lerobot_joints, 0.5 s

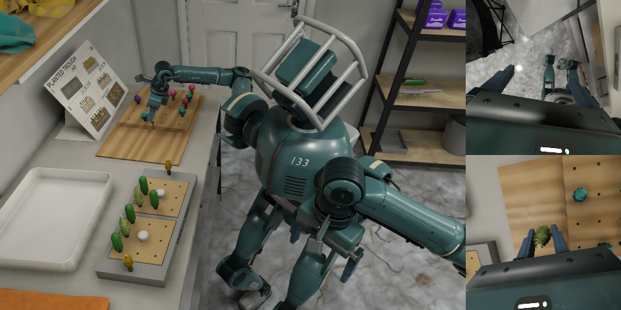R joints 100 141 -84 116 -100 85 -157, 129 -637 138, 23 -26 -94, -75 -66 1, 31. L joints 138 59 -95 111 -52 114 -120, 319 260 352, 0 0 -100, 0 -100 0, 110. Torso joints 363. Base. Camera 727 416 960, -54 -53 -66, -71 70 2
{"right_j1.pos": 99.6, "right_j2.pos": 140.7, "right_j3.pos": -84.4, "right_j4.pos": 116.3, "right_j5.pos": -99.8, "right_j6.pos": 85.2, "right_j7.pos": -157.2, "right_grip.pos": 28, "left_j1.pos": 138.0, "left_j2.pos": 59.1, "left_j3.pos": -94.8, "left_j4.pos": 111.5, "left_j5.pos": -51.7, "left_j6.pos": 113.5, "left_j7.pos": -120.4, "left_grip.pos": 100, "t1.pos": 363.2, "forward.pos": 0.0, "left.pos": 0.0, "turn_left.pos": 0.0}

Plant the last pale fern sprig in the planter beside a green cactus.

{"right_j1.pos": 100.6, "right_j2.pos": 135.3, "right_j3.pos": -87.2, "right_j4.pos": 128.9, "right_j5.pos": -96.4, "right_j6.pos": 83.8, "right_j7.pos": -160.5, "right_grip.pos": 0, "left_j1.pos": 138.0, "left_j2.pos": 59.1, "left_j3.pos": -94.8, "left_j4.pos": 111.5, "left_j5.pos": -51.8, "left_j6.pos": 113.5, "left_j7.pos": -120.4, "left_grip.pos": 100, "t1.pos": 363.6, "forward.pos": 0.1, "left.pos": 0.0, "turn_left.pos": 0.0}
